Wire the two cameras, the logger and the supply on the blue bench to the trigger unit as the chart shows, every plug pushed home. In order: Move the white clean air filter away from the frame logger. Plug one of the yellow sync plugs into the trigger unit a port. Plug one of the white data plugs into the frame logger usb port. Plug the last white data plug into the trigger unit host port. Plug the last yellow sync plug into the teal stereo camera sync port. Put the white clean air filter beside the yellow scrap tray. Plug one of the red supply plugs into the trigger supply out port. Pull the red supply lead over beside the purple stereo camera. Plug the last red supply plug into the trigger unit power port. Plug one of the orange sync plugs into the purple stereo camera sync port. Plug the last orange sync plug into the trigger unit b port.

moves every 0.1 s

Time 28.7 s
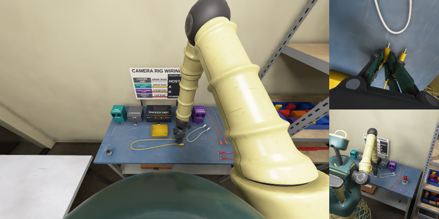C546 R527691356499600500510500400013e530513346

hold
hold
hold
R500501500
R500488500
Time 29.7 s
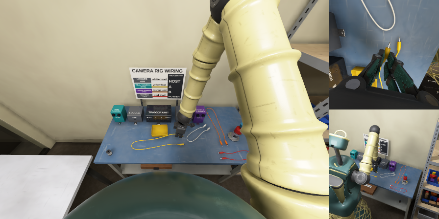C546 R526675357495599510473509404011e542499339

R498485502507530508500e581500504
R497485502507530508500e585508502
R496485503506530509500e584515500
R496485504505530510500e580521499
R495485505505530511500e573525498
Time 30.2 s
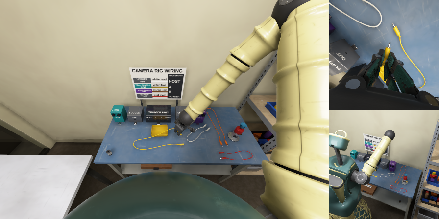C546 R524666358489596526424509435011e584504339

R494486505504530512500e564528497
R493486505504530513500e556530496
R492487506503530513500e548531497
R491488507502529513500e539531498
R490489508501529514500e534531498
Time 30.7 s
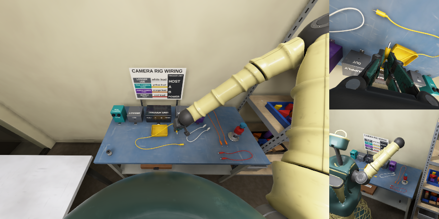C546 R520659362485591538401490487011e612519337

R490490508501528514500
R489491509500528515500
R487492510499529516500
R486493510498531517500
R485495509497530516500e513532505
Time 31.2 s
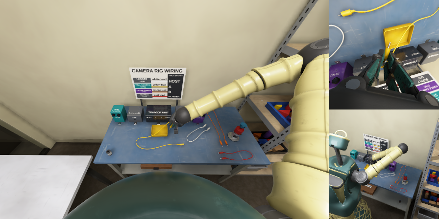C546 R514654367483587545417463541011e623534337

R485496508496529516500
R485497507495527515500
R485498506495527515500
R485500506494527514500e498524508
R484501505493528513500e495525510
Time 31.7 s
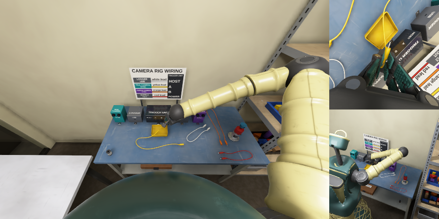C546 R506653371483588545461452579011e624548341

R483503503492529514500e492525510
R482505502491531514500e491526510
R483506501490531513500e489524510
R484507500490530511500e489522510
R485507499490528510500e488521509
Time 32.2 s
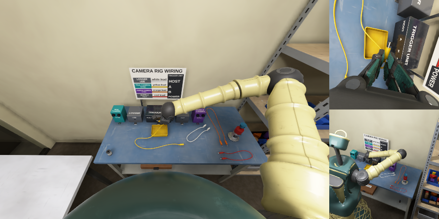C546 R497656372486591538522465591011e619561347

R485508499490529509500e488521509
R486509499489529508500e486520509
R487511499489529507500e486522508
R488511500489530506500e487521507
R489513500488531505500e486521507
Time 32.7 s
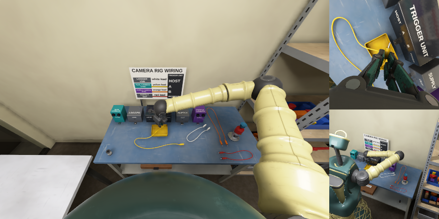C546 R490660371491597525572489569011e612571351

R490511503488530504500e485516507
R490513503489530503500e486516506
R492515503489531501500e484519506
R493514505489531500500e486517505
R494521508490529498500e485521505
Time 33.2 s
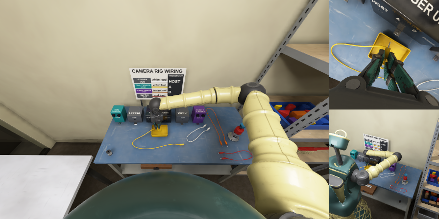C546 R486670374497600506598501519011e604583354

R494526512491525498500
R495530513494515498500
R497526515e491514502
R499516509501501500500e497511500
hold
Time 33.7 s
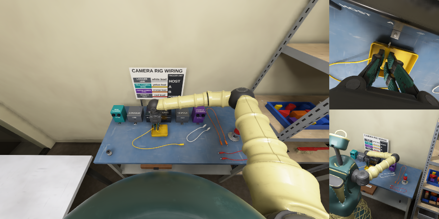C546 R484681379500600499600500499011e598591356

R501499500
hold
hold
R499500502
R497499504
